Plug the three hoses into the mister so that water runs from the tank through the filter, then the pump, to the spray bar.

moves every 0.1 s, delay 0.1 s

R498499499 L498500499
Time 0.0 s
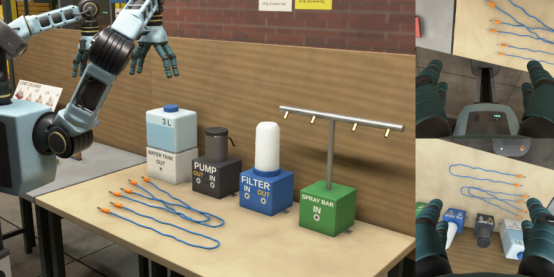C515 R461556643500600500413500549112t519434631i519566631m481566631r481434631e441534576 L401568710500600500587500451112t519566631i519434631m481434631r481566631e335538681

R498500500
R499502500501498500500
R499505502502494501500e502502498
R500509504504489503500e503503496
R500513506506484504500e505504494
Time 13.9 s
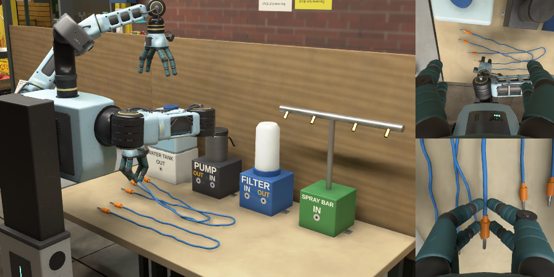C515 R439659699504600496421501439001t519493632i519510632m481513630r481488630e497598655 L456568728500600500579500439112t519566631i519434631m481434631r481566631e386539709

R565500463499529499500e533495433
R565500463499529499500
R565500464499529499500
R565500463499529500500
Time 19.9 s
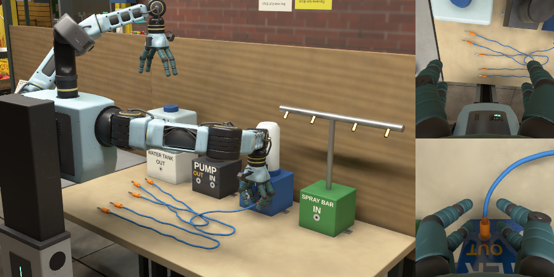C515 R540668660500600500426500568032t518476631i519524631m481524631r481476631e510596591 L456568728500600500579500439112t519566631i519434631m481434631r481566631e386539709

R494493496t500501500
R491486492
R488478490500499500500
R483477493500497500500
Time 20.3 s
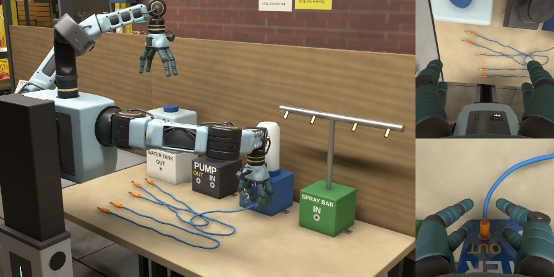C515 R539666659501600500426501568030t518477632i519523631m481523631r481477631e510595589 L456568728500600500579500439112t519566631i519434631m481434631r481566631e386539709

R476483501500492501500
R466491512499486501500
R454496522499479501500
R445498530499474501500
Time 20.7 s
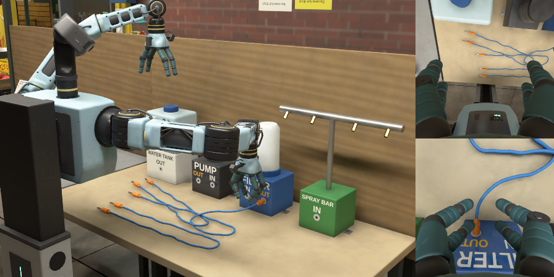C515 R531660658500600500421500561029t518477631i519523631m481523631r481477631e508594586 L456568728500600500579500439112t519566631i519434631m481434631r481566631e386539709

R439499535499470501500e510499528
R438500536499469501500
R437499537499469501500
R437499536499469501500
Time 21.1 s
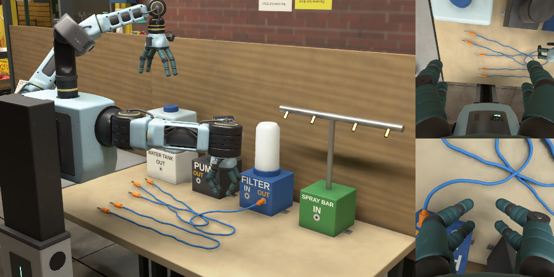C515 R513659668500600499406501534029t518477631i519523631m481523631r481477631e511594595 L456568728500600500579500439112t519566631i519434631m481434631r481566631e386539709

R436499535499469500500
R434500534499469500500
R433500532499469500500e497501559
R432500532499469501500
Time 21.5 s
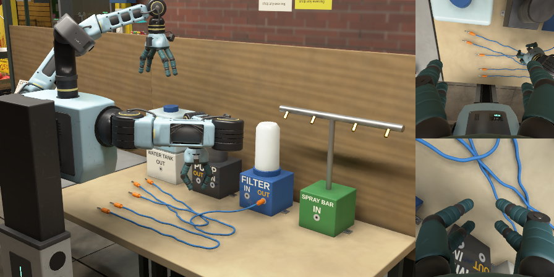C515 R488659682501600497400501491029t518477631i519523631m481523631r481477631e513596613 L456568728500600500579500439112t519566631i519434631m481434631r481566631e386539709

R432499531499469501500
R431502530499469500500
R431506530499469500500
R434512528500471500500e468508559
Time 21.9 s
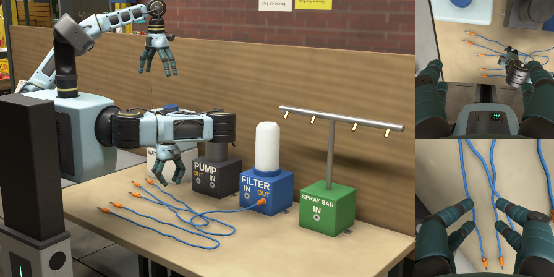C515 R463659693503600495411501454029t518477631i519523631m481523631r481477631e508596636 L456568728500600500579500439112t519566631i519434631m481434631r481566631e386539709

R441519526500474500500e466510551
R455520520500480500500e470510538
R471513512500487501500e480507523
R485506506501493501500
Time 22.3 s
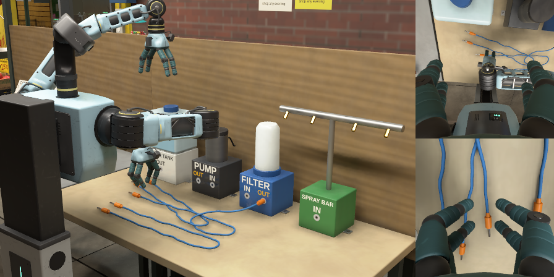C515 R442665703505600495431500427029t518477631i519523631m481523631r481477631e496600656 L456568728500600500579500439112t519566631i519434631m481434631r481566631e386539709

hold
hold
hold
hold
